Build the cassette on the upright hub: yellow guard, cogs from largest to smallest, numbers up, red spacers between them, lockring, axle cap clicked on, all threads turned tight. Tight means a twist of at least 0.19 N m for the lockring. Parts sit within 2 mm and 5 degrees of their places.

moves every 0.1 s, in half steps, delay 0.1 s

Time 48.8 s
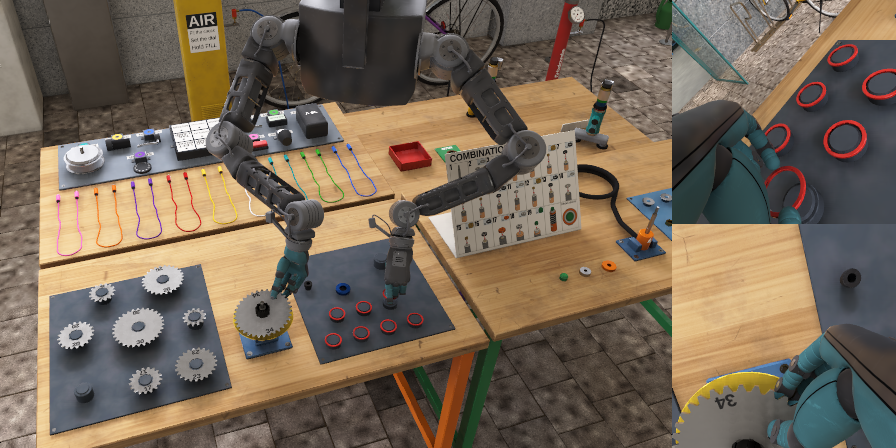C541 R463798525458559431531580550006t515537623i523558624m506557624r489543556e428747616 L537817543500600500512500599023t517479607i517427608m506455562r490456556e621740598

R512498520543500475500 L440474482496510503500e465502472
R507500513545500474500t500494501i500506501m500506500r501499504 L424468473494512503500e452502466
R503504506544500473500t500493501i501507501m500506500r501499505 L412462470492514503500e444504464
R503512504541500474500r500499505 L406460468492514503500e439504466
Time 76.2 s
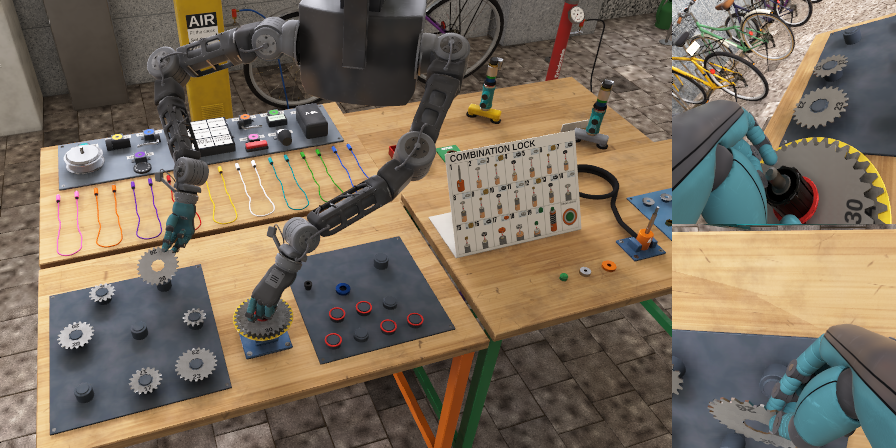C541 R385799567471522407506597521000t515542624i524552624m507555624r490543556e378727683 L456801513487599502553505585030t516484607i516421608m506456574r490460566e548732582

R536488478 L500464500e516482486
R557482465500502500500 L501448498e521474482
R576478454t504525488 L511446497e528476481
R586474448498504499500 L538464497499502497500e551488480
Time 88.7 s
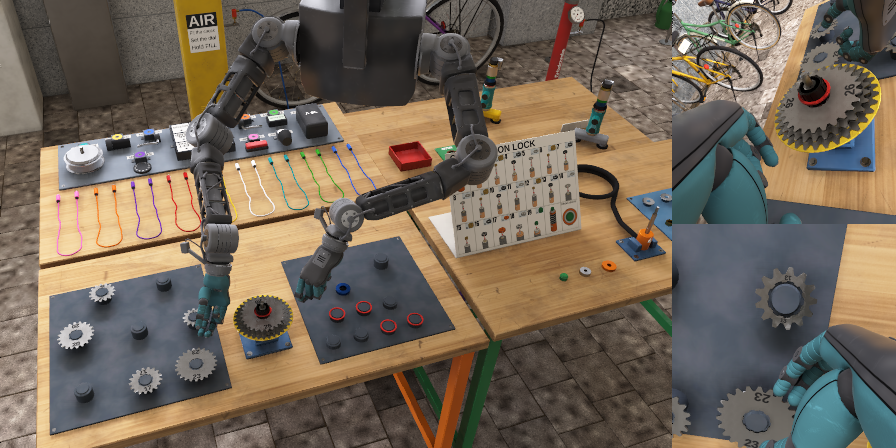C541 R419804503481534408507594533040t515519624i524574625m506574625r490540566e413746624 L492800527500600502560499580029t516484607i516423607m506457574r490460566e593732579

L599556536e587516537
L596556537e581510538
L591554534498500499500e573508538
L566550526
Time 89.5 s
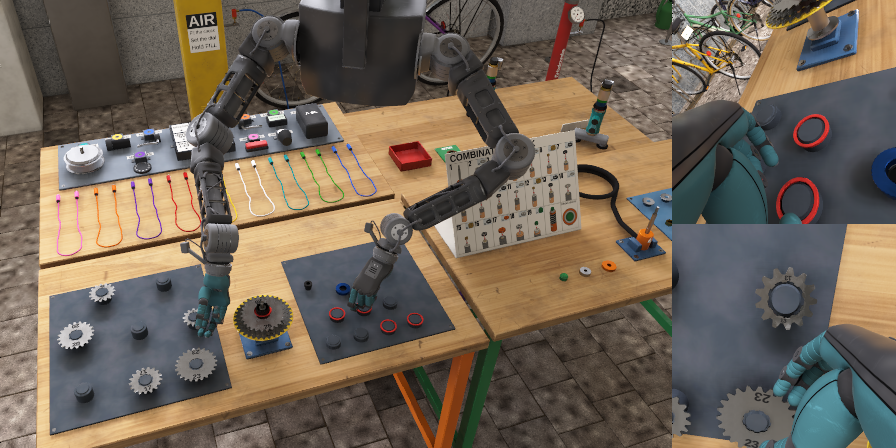C541 R419804503481534408507594533040t515519624i524574625m506574625r490540566e413746624 L520819537500600500560500580029t516484607i516423607m506457574r490460566e613737589

hold
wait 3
L498498499
hold
hold
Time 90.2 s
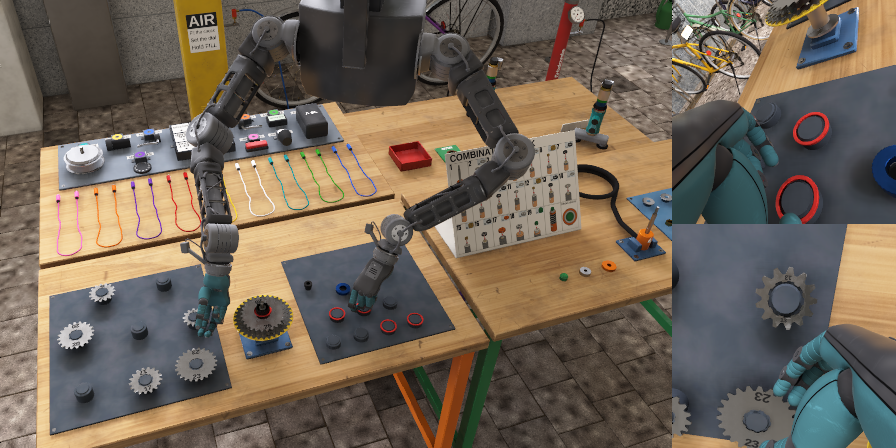C541 R419804503481534408507594533040t515519624i524574625m506574625r490540566e413746624 L520819537500600500560500580029t516484607i516423607m506457574r490460566e612737589

hold
R501514498 L500510500
R501528494 L500520500
R503536490 L502526501
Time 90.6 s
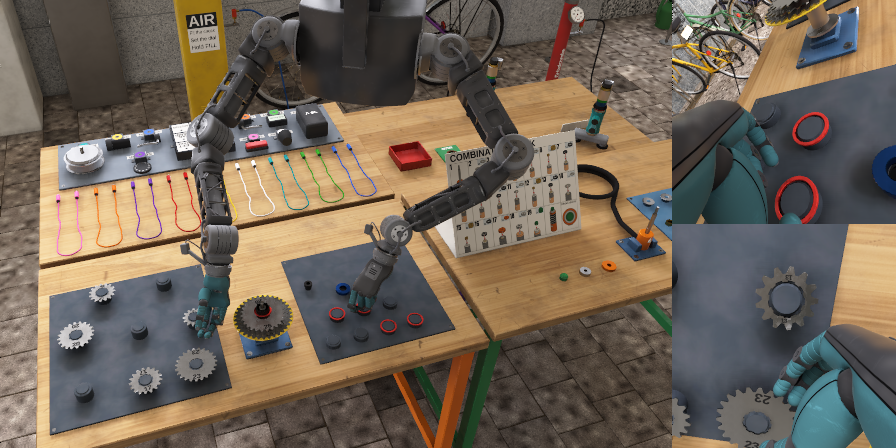C541 R419807503481534408507594533040t515519624i524574625m506574625r490540566e415746623 L520821537500600500560500580029t516484607i516423607m506457574r490460566e612738589

R501532489 L502524501t500495499i500505500
R499522484 L500518500
R495510479 L500510500t500495500i500505500
R497502476 L500504500t501497500i501505500
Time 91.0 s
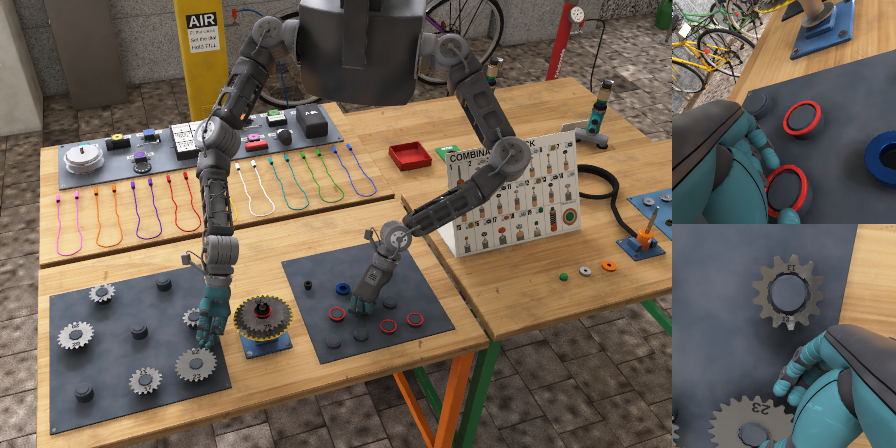C541 R419812500481534408507594533040t515519624i524575625m506574625r490540566e420746619 L520825537500600500560500580023t516480606i517427607m506457574r490460566e611740590

R495500479t500503500i500497500m500497500 Lt501500500i500501500
R498500487t500507499i500498500m500498500r500500499 Lt500497499i500503499m500500498r500499498
R499502497t501509499i500497500m500497500r500500497 Lm500500497r500500497
R501506503t501509498i500496499m500496499 Lm500500497r500500497
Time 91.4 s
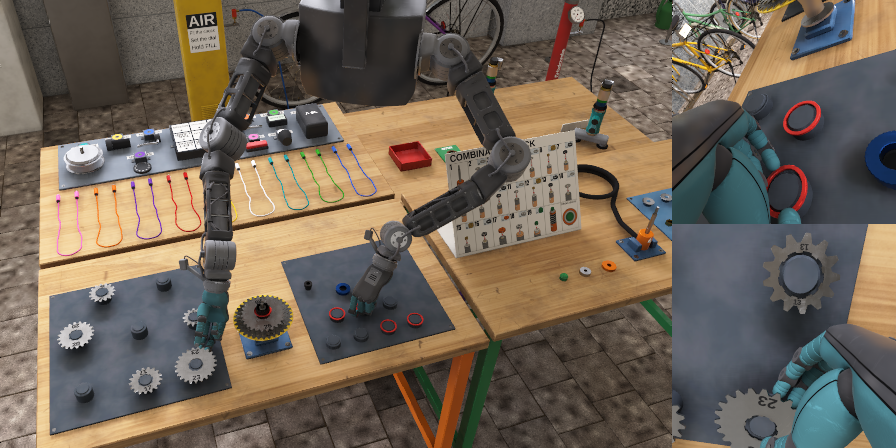C541 R418812497481534408507594533032t515525624i524572625m506572625r490540565e424744616 L520825537500600500560500580023t517480606i517428607m506457572r490459564e611740590

R498508504t500502500i500496500m500496500r500500501 Lm500500497r500500497
R499506502t499500501i500497501m500496501 L500498500m500500497
R501504503i500498501m500497501 L500492500r500499498
R501504503t500502501i500496500m500496500 L500484500
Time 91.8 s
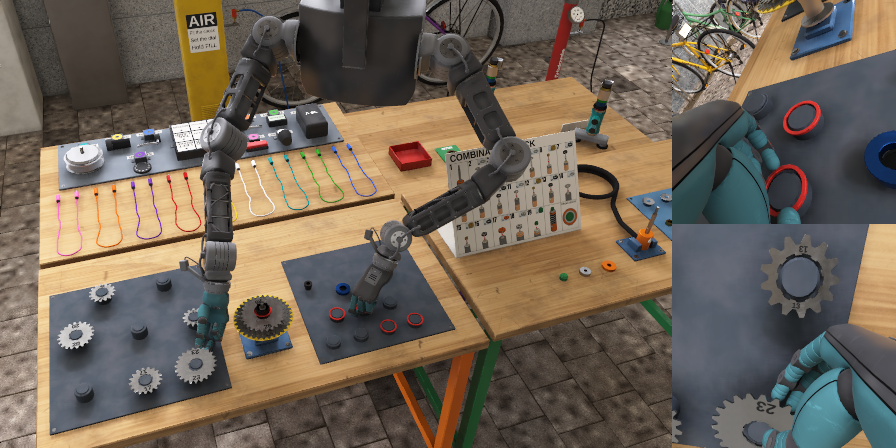C541 R418813497481534408507594533025t515528624i524568626m506567625r490540566e424745616 L520824537500600500560500580023t516479606i517427607m506457569r490459561e611739590

Rt500503500i500494500m500495500 L500476500t500496499i501506498m500499498r500499498
R501504503t500504500i500494500m500495500 L500468500
R501504503t500504500i500495500m500495500 L500466500t500494499i501507498m500500497r500499498
R501504503t500504500i500494500m500495500 L500476500
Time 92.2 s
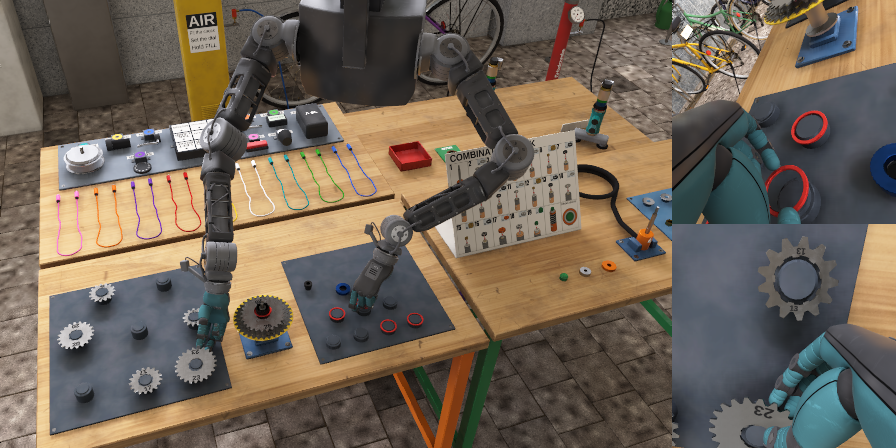C541 R418814498481534408507594534014t515532624i524561626m506561625r490540566e424745617 L520818537500600500560500580023t516479607i517428607m506456566r490458558e613737589

R499504502t500504500i500494500m500495500 Li501508498m500500497r500499498
R499504502t500504500i500494500m500495500 L500500500
R501504503t500504500i500493500m500495500
Rt500504500m500495500
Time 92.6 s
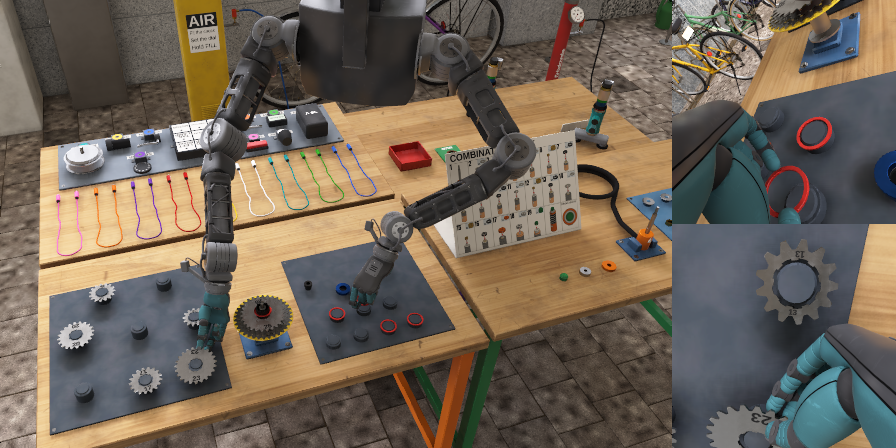C541 R418815498481534408507594533003t515537624i524554626m506555626r490540566e424746617 L520817537500600500560500580023t516480607i517428608m506456563r490457557e613737589

Rt500504500i500496499m500495500
Rt500503499i499495498m500498499
Rt501512495i498492497m500495496r500500498
R500494500497500501500t502522490i497489495m499491494r500500497
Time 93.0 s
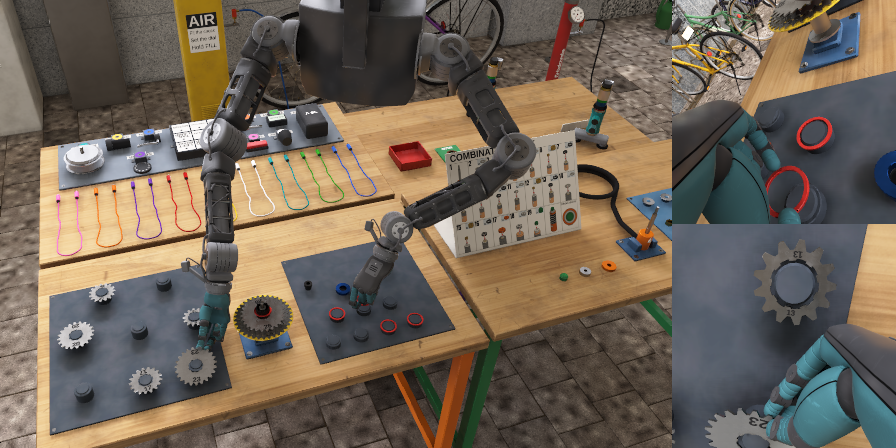C541 R418815498481534408507594533000t515538624i524551626m506552625r490540565e424746617 L520817537500600500560500580023t516480607i517428608m506456563r490457557e613737589

R500486500t503525489i496487495m499490494r500500497
R499480502496500500500r500500497
R501472503495500502500r500500497
R502466505492500503500r500500497
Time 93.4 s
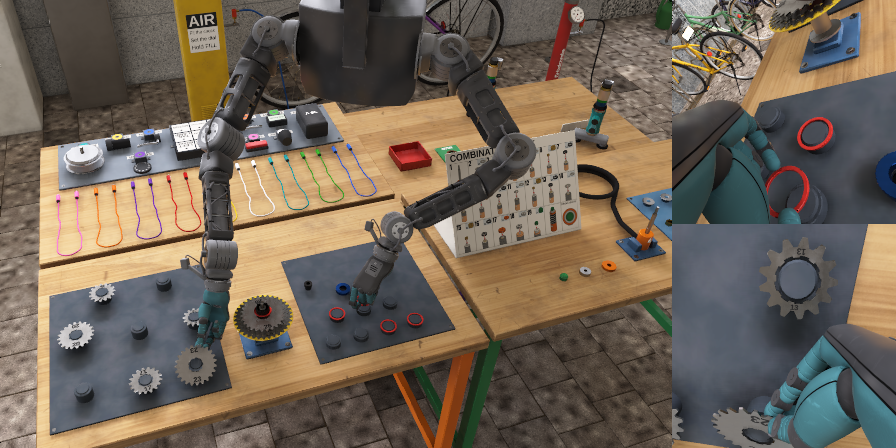C541 R418811498480531407507595531000t515539624i523550626m506552624r490540561e421746619 L520817537500600500560500580023t516480607i517428608m506456563r490457557e613737589

R501456503492500503500r500501497
R500448500493500501500
R501448498r500501498
R501466498496500500500
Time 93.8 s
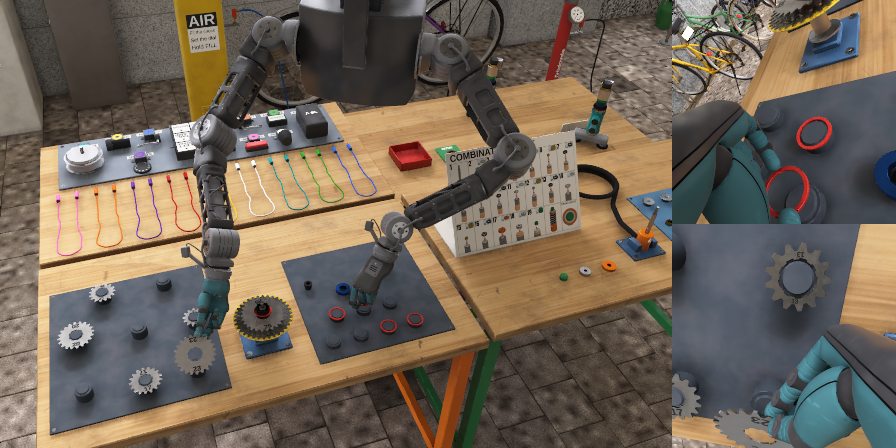C541 R418801499480527406505596526000t515539624i523550626m506552624r490541558e415745622 L520817537500600500560500580023t516480607i517428608m506456563r490457557e613737589

Rr500501498
R500500500
hold
hold
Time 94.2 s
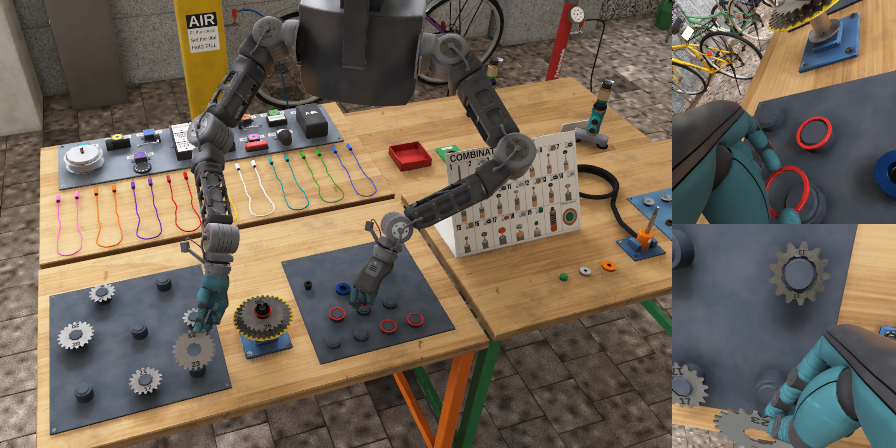C541 R418799499480526405505597525000t515539624i523550626m506552624r490542556e414745622 L520817537500600500560500580023t516480607i517428608m506456563r490457557e613737589

hold
R513486509500498500500 L500480500e505484494
R529472522499498497500 L500458500
R550460538500496496500 L501430498
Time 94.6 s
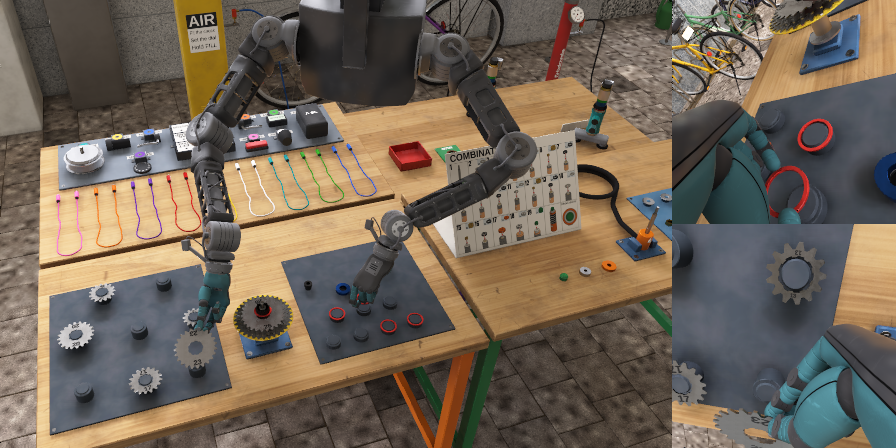C541 R421797501481526405506597525000t515539624i523550626m506552624r490542556e412745624 L520813537500600500560500580023t516480607i517428608m506456563r490457557e614734588

R567456549500496496500 L500412500
R582456559498496495500 L500396500
R589460563499496493500 L500392500e520454492
R592466566499494493500 L500394500e516452491
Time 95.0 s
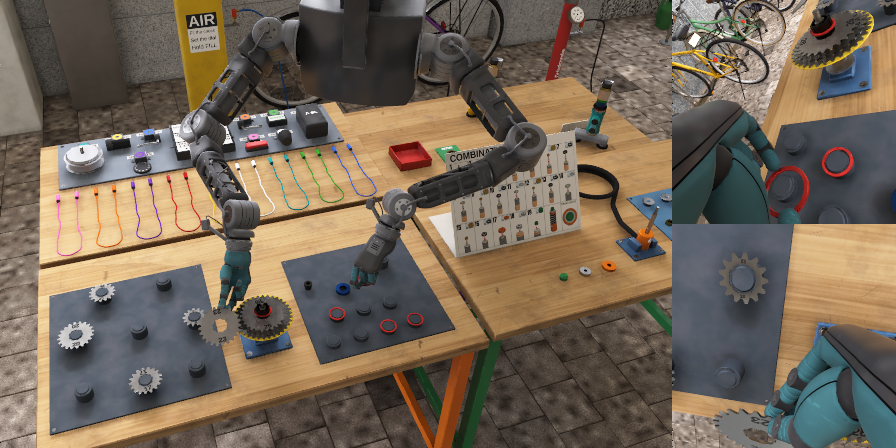C541 R437788512485526405509596525000t515539624i523550625m506552624r490542556e407747631 L520793537500600499560500580023t516480607i517428608m506456563r490457557e619726587

R590470565498494495500 L500404500e513458493
R578486557498496495500 L500426500e509470496
R563504544498498495500 L500448500e505478496
R536526526499498497500 L500474500
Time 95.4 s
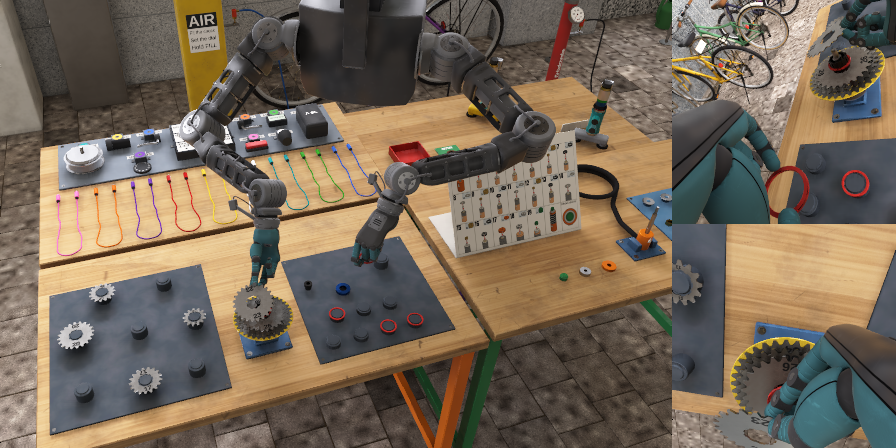C541 R454785524489526404512596524000t515539624i523550625m506552624r490542556e407751634 L520777537500600500560500580023t516480607i517428608m506456563r490457557e620719586

R513536509 L500490500
R500528500
hold
hold
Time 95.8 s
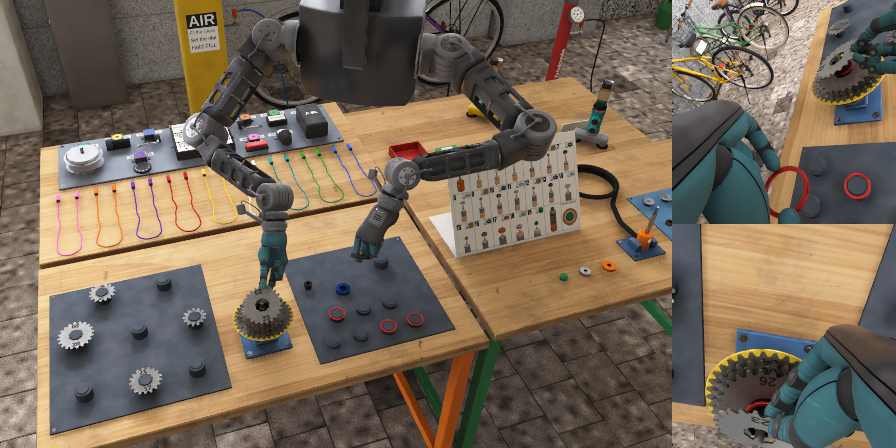C541 R455790525489525404512596524000t515539624i523550625m506552624r490542556e408752635 L520776537500600500560500580023t516480607i517428608m506456563r490457557e621719586

hold
R496504498t504525489m500491496r500501500
R496510495500498500500
R496514498
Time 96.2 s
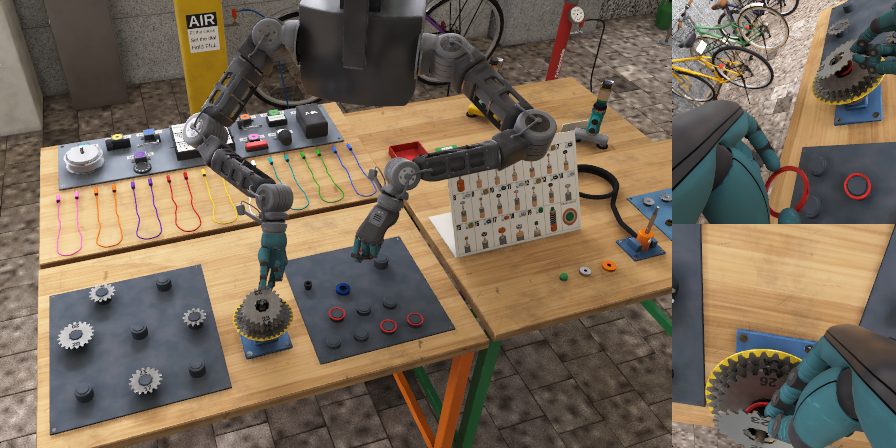C541 R455791525490526404512596524000t515539624i523550625m507552625r490543556e408752635 L520776537500600500560500580023t516480607i517428608m506456563r490457557e621719586

R499516502
R501512507
R503508508
R501504507
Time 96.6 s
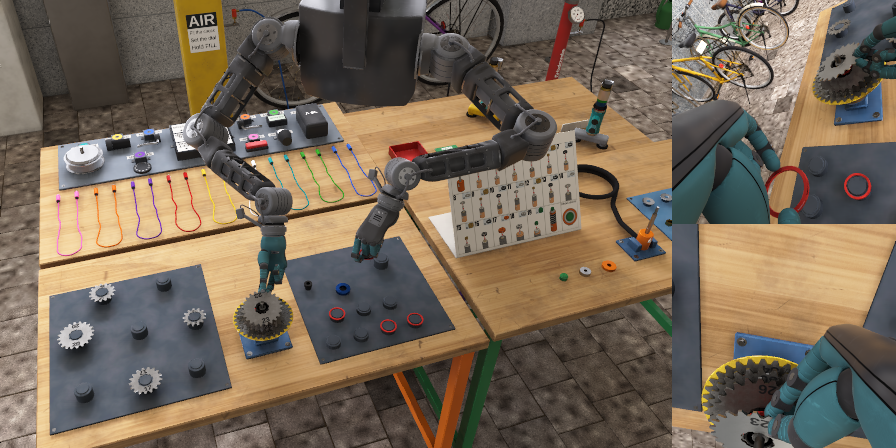C541 R455793525490526404512596524000t515539624i523550625m507552625r490543556e408753636 L520776537500600500560500580023t516480607i517428608m506456563r490457557e621719586

R501504507 Lt500493497i501507498m500499499r500500499
hold
R500502504
hold
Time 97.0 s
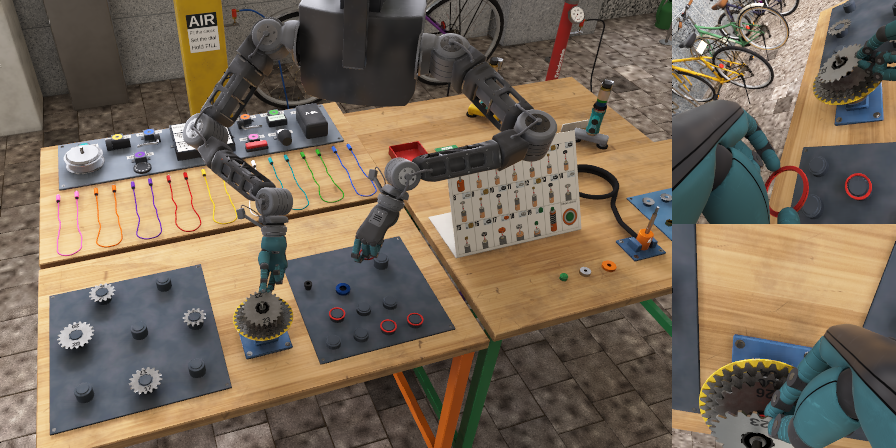C541 R455794526490525404512596524000t515539624i523550626m507552625r490543556e408753637 L520776537500600500560500580023t516479607i516428608m506455562r490457556e621719586

hold
R500504504504500500500t504525488i497489495m498490494
R500506504510500498500
R501508503513498498500
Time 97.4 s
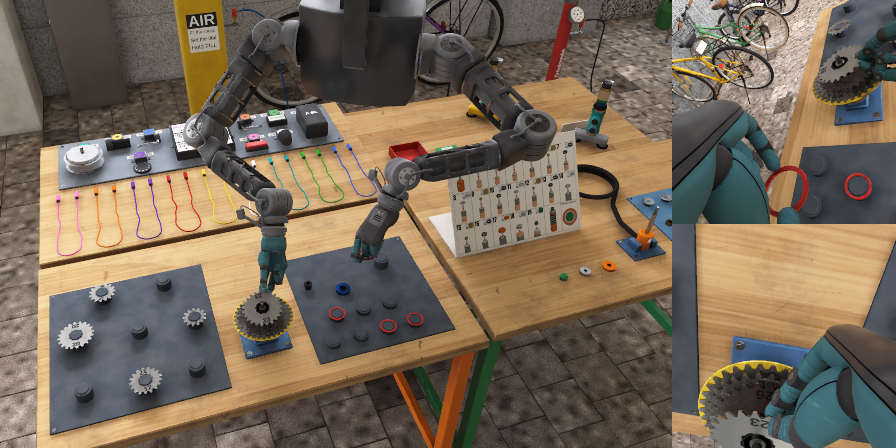C541 R455795526490528405512596527000t515540624i523551626m506552625r490543556e408753636 L520776537500600500560500580023t516479606i516428608m506455562r490457556e621719586

R499506502514498499500t503518492i499490496m499493496
R498506499514498499500t501506498i500496499m500497499
R499502497516500499500t500498500i499500500m501501500 L500500500
R499494493523500508500t500496500i499503500m501503500
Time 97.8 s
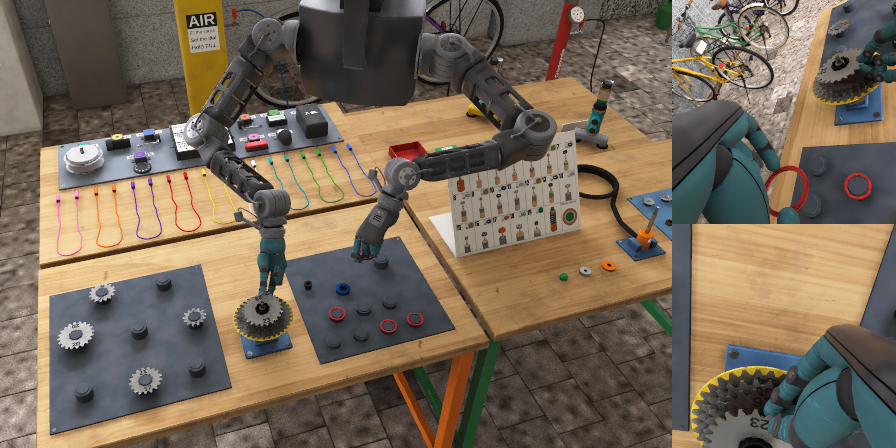C541 R455796526492538408513592537000t515539624i523552626m506553625r490543556e409751633 L520776537500600500560500580023t516479606i516428608m506455562r490457556e621719586

R500486487531498514500t500495500i499504500m500505500
R499484488528498510500t500493500i501511499m500507500r500498504
R501490494525500504500t500497501i500512498r500499505
R499496497532500499500i501510498r500499505
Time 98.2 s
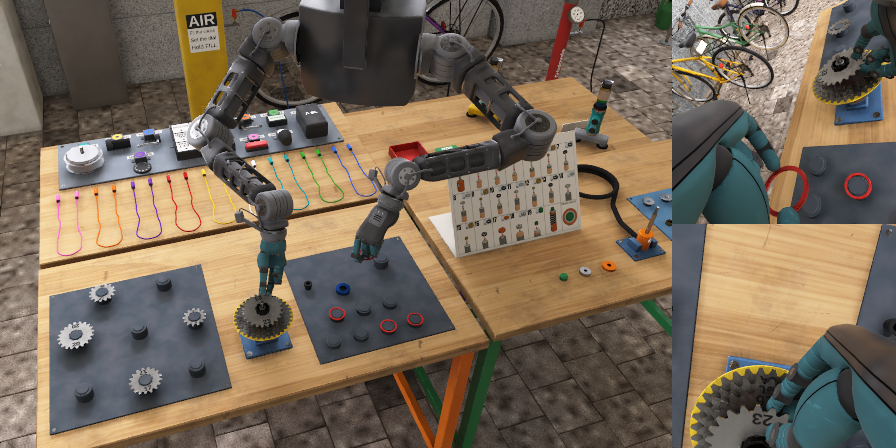C541 R455795524490555417507584554013t515532624i523560626m507560625r490542559e414747624 L520776537500600500560500580023t516479606i516428608m506455562r490457556e621719586

R499498497541500495500i501504499r500499505
R500496500548500494500i501498500r500499504
R501498507550500495500t500495500i500501500m500504500r500499503
R503506508550500495500i500501501r500499502
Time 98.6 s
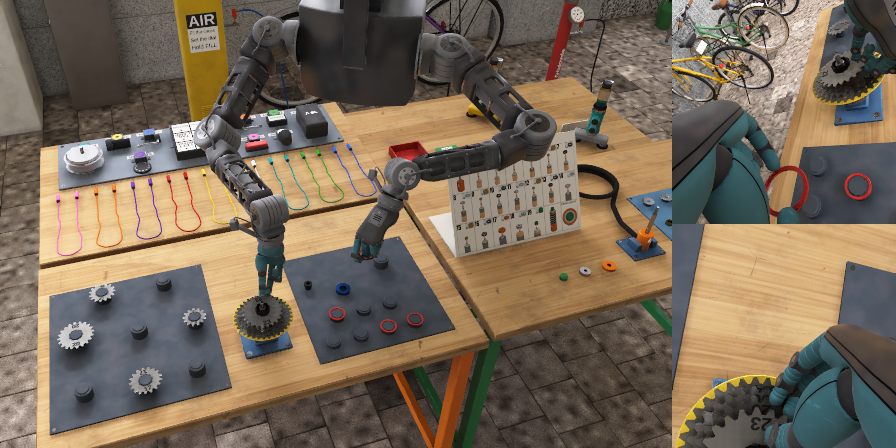C541 R455795526492579439510562578016t515532625i524564625m507562625r490541565e422742615 L520776537500600500560500580023t516479606i516428608m506455562r490457556e621719586

R502514505548500494500
R502512501539500495500t500499500e562452451
R500504500529502497500
R496486500
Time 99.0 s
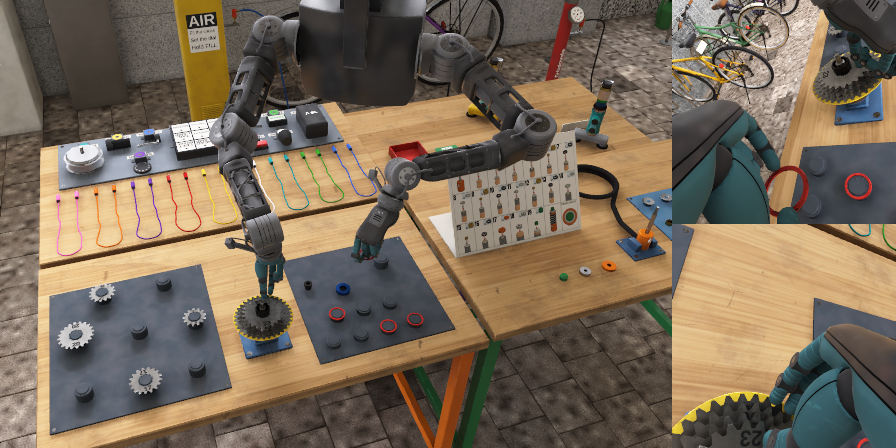C541 R456798527496593464512537592022t515528625i524565626m507565625r490540566e435733605 L520775537500600500560500580023t516479606i516428608m506455562r490457556e621718586

R496468503t500502500i500498500m500499500
R484446509496502503500t501507498i499496499m499497499e452488509
R468432522492504503500t500504500i500497500m500497500e421490522
R446428537486508504500t501507498i500496499m500497499r500500499e394496542
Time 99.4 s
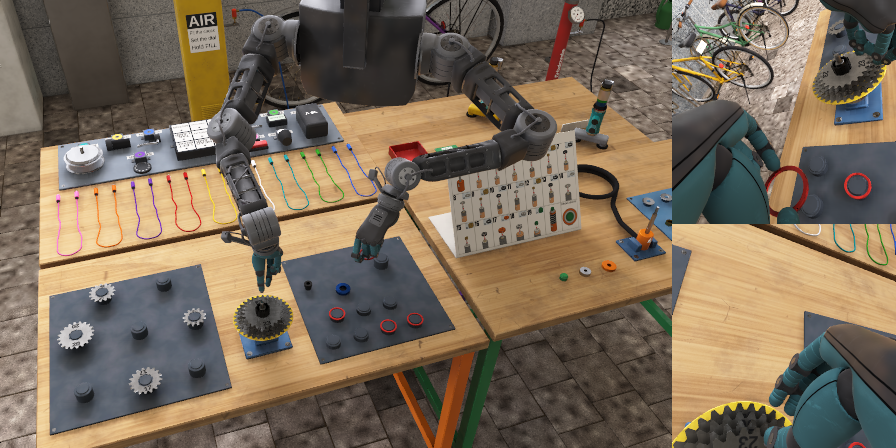C541 R453787529494593463513538592014t515533624i523562625m506563625r490540566e427731606 L520776537500600500560500580023t516479606i516428608m506455562r490457556e621718586

R432430552484510505500t501512497i499493498m500495498r500500497e386498558
R426428558481512506500t500498501i500501500m500500501r500500501e382480565
R426428558479512505500t499494502i500503501m500501501e392472567
R425428556479512505500r500500502
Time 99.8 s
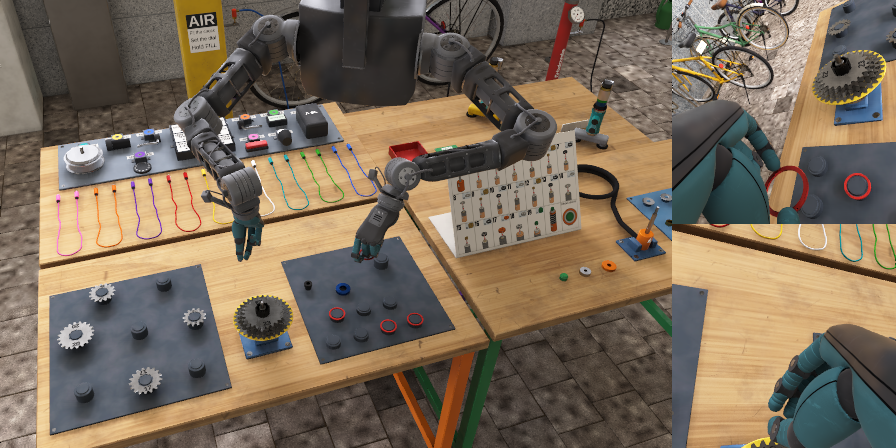C541 R438772540487586451518551584011t515535624i523561625m506561625r490540566e403728620 L520776537500600500560500580023t516479606i516428608m506455562r490457556e621718586

R425428556481512506500
R426428554481512506500
R426428554481512506500
R425428556480512508500
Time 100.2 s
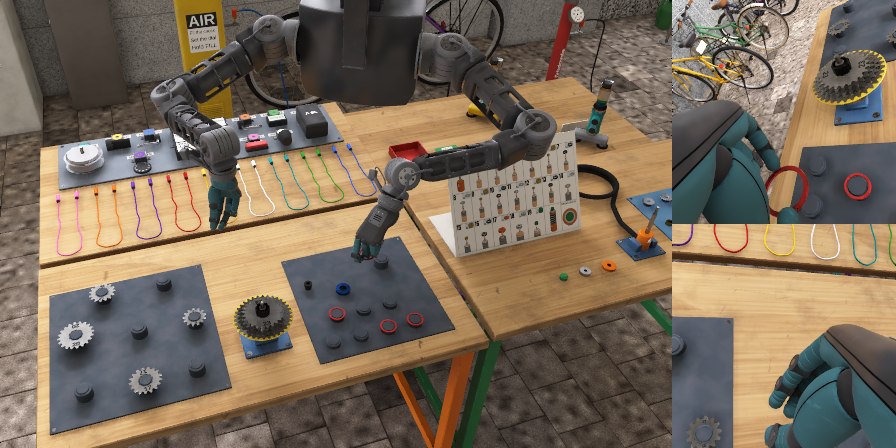C541 R422757552479577440523563574014t515532624i523561625m506561625r490540566e388722635 L520776537500600500560500580023t516479606i516428608m506455562r490457556e621718586

R425428556480510508500
R425428556479510505500
R426428554479512505500
R430432551481512506500
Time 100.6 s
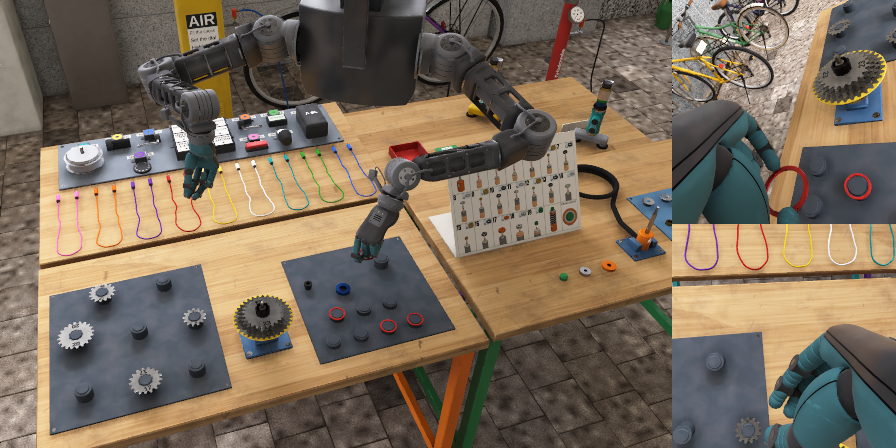C541 R406741563470566431525575562014t515532624i523561625m506561625r490540566e377714654 L520776537500600500560500580023t516479606i516428608m506455562r490457556e621718586

R437438546484510505500
R449450536486508504500
R464464526489506503500
R481482515
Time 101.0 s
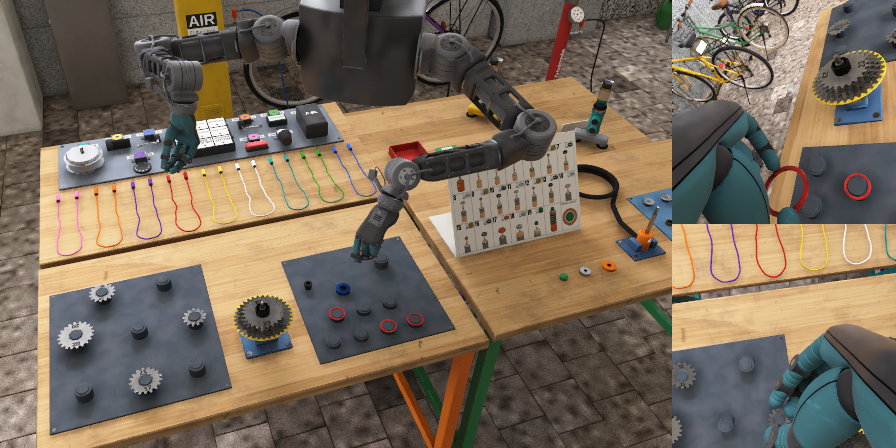C541 R395730571464558427526581552014t515532624i523561625m506561625r490540566e374707668 L520776537500600500560500580023t516479606i516428608m506455562r490457556e621718586

R493494505
hold
hold
R500500500
R500498500
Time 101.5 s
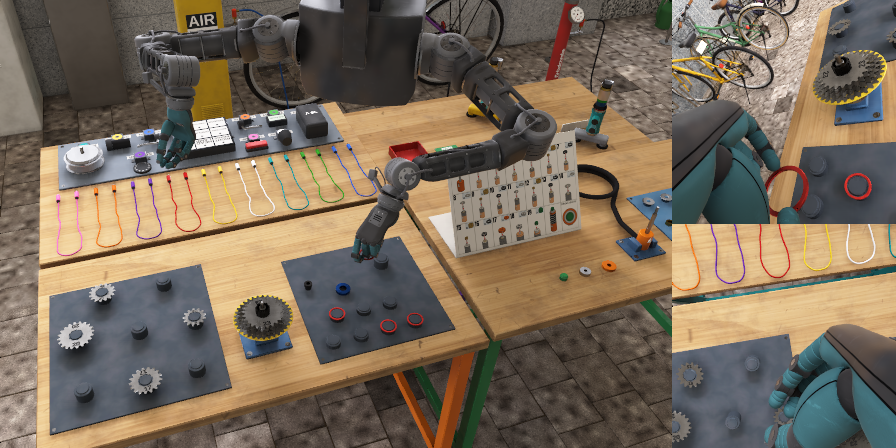C541 R394730572463557427526582551014t515532624i523561625m506561625r490540566e373706669 L520776537500600500560500580023t516479606i516428608m506455562r490457556e621718586

Re500508496 L500498500e502508501
Re500518491 Le503514499
Re501528489 Le504520497
R499498497e500532487 Le504520497
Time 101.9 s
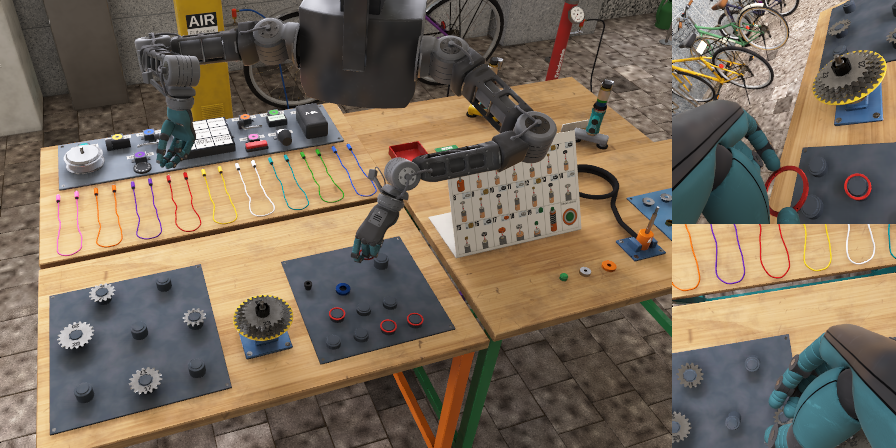C541 R394729572463558427526582552014t515532624i523561625m506561625r490540566e373710668 L520776537500600500560500580023t516479606i516428608m506455562r490457556e621721586

Re501534485 Le503522499
Re501534485 Le501522498
Re501534485 Le501524498
Re502534483 Le502524496
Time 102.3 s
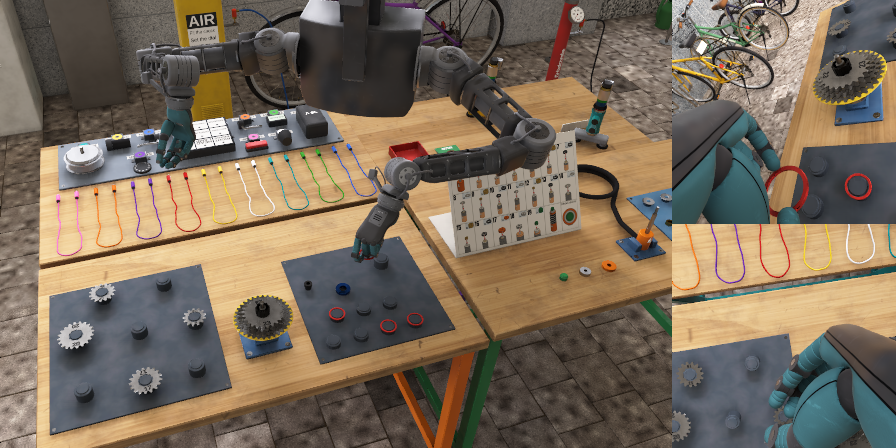C541 R394729572464558427526582552014t515532624i523561625m506561625r490540566e374717665 L520776537500600500560500580023t516479606i516428608m506455562r490457556e621726585

Re502534483 Le502522496
Re503530486 Le501520498
R500500500e501522489 L500500500e500514500
Re500512496 Le500508500
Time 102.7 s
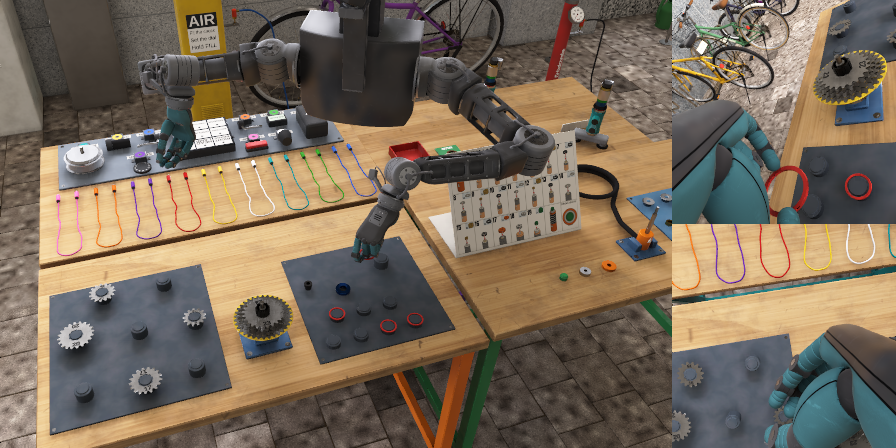C541 R394729572464558427526582551014t515532624i523561625m506561625r490540566e374722662 L520775537500600500560500580023t516479606i516428608m506455562r490457556e621730585

hold
hold
hold
hold
R489516490497502501500t500492500i500508500m500508500 L482504495499500502500
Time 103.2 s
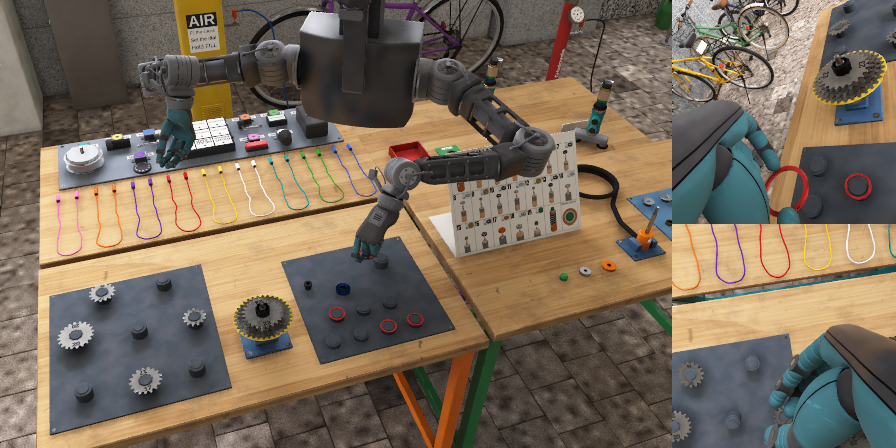C541 R394729572463558427526582551014t515532624i523561625m506561625r490540566e374723661 L520775537500600500560500580023t516479606i516428608m506455562r490457556e621730585

R480534478495502504500t500480500i500519500m500520500 L464506488498500504500
R469550465493504505500t500470500i500528500m500526501 L439510479497500505500
R462562457491504504500t500476500i500524500m500524500 L422514472495500506500
R455572452490506506500 L408516469494500508500
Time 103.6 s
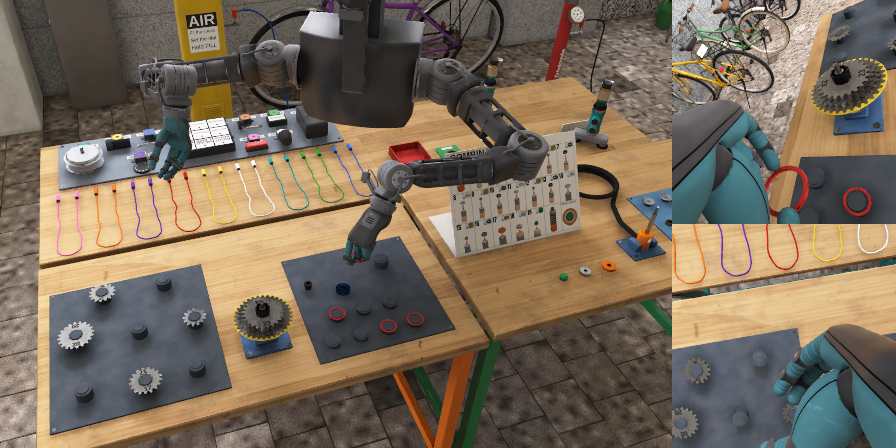C541 R389737567460554426525584548062t515508625i523586626m506584626r490540566e374725663 L511777534498600498560503580023t516479606i516428608m506455562r490457556e612733580

R450578449489506508500 L402516467494500508500e420514467
R449580446487506507500 L401516466494500508500
R450582444487504507500 L401514464494500508500
R448580443489504508500 L401516466494500508500
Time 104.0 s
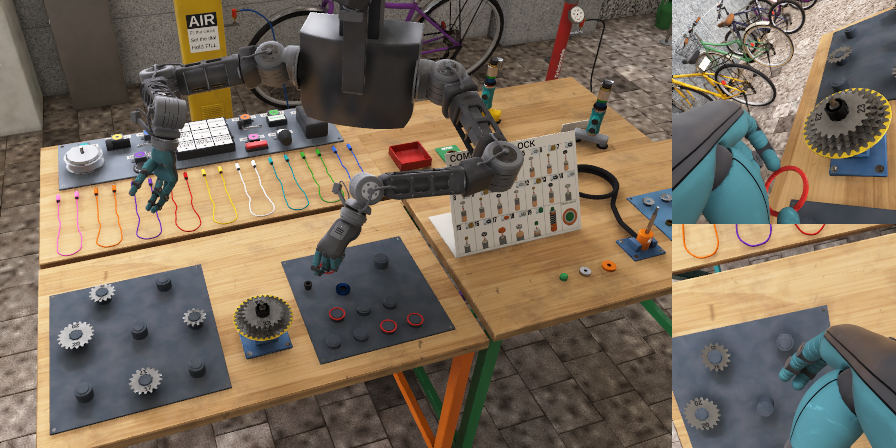C541 R379752555455546423523589540080t515500625i523594626m506594625r490540566e375731662 L490781527492600494560509579023t516479606i516428608m506455562r490457556e594736574

R448582443489506508500e508520481 L401516466493500510500
R450582444487506507500e510524476 L401516466493500510500
R450580444487506507500 L405518466494500508500
R450582444488506505500 L416526471494500508500
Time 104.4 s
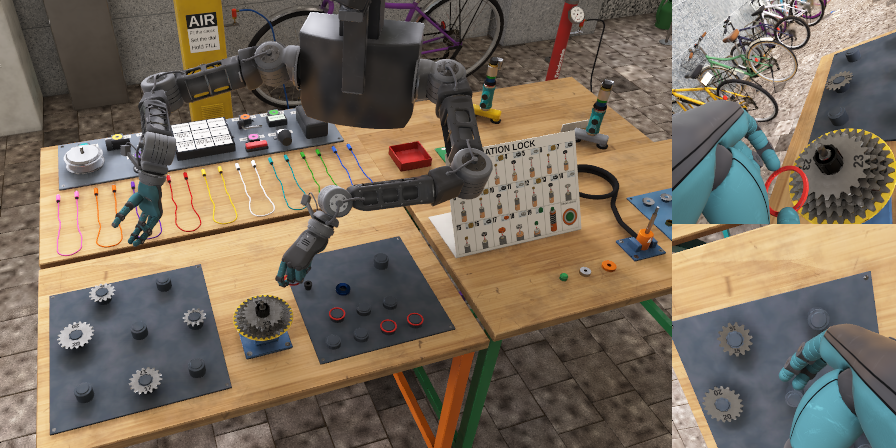C541 R368769544450537422519593532080t515500625i523594626m506594625r490540566e377736657 L469784520487599490559516579023t516479606i516428608m506455562r490457556e574739573

R450582444487506507500 L433534476495500506500t500494499i501508497
R450582444487506507500 L460538486
R450582444489504508500 L485536494e481510506
R455572447490504506500 L499524497
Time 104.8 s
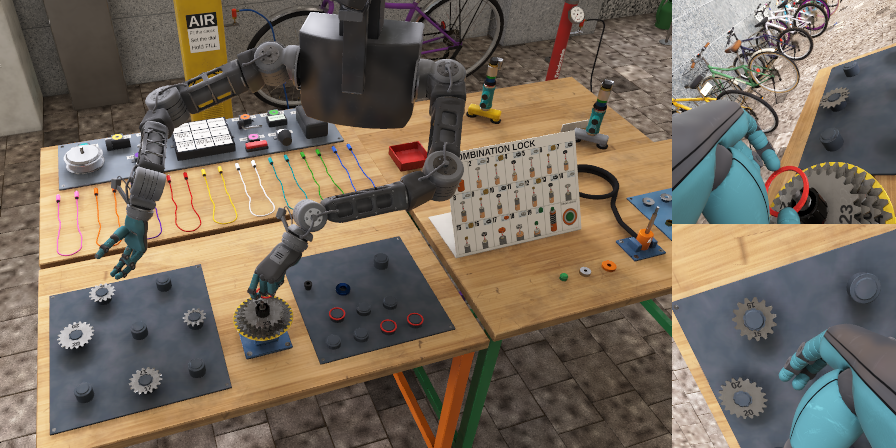C541 R357785532445528422516596524080t515500625i523594626m506594625r490540566e382744649 L457791516484598488559520578023t516480607i517428608m506455562r490457556e564742574

R461564454490504506500
R468552463491504504500
R474540473494504503500
R488522485
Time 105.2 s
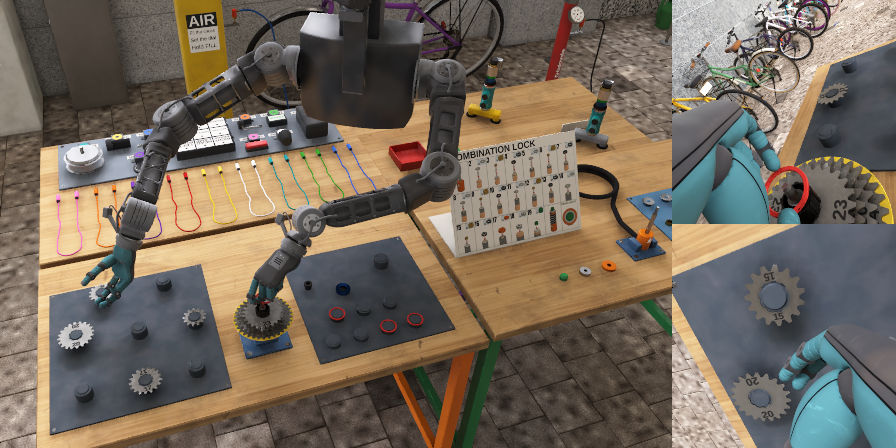C541 R349798523442522422513598517080t515500625i523594626m506594625r490540566e388749641 L457793515483598487559520578023t516480607i517428608m506455562r490457556e564743575

hold
R498500499
hold
hold
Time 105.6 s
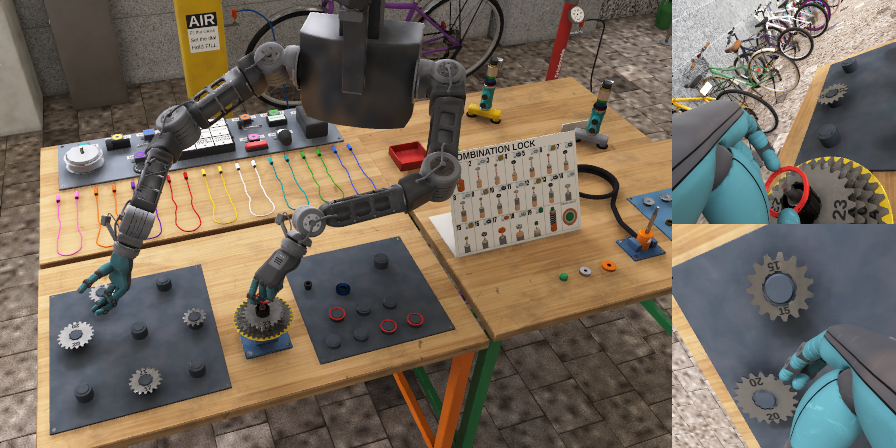C541 R347800522441521422512598516080t515500625i523594626m506594625r490540566e389750640 L457793515483598487559520578023t516480607i517428608m506455562r490457556e564743575

hold
hold
R499514497495500504500
R500528496492500507500
R502526496
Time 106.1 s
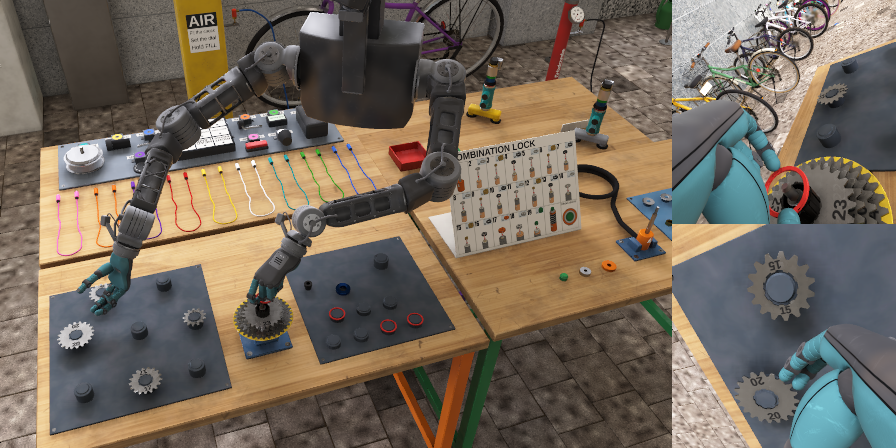C541 R347801522441518421511598514080t515500625i523594626m506594625r490540566e390751640 L457793515483598487559520578023t516480607i517428608m506455562r490457556e564743575

hold
hold
hold
R497516496494500503500 L501514498502502501500
